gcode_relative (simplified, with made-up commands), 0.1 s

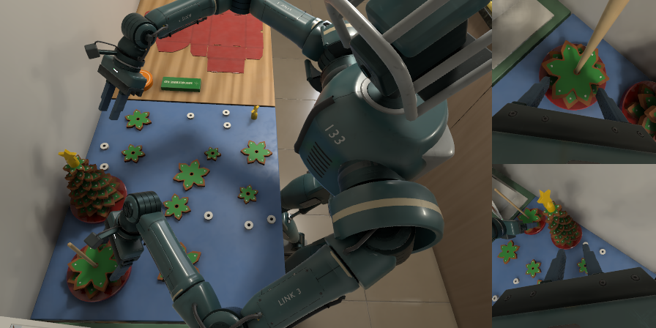R 617 -114 227, 43 48 -76, 76 -65 1, 33. L 592 198 48, 50 28 -82, 49 -87 0, 88. Base. Camera 308 422 829, -5 -55 -84, -100 -1 6

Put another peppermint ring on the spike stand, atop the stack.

T1 G91 G1 X9.3 Y2.1 Z-24.0 A1.4 B-1.0 C1.7 S32.7
T2 G91 G1 X-6.4 Y-1.9 Z4.7 A0.0 B0.0 C-0.3 S88.5
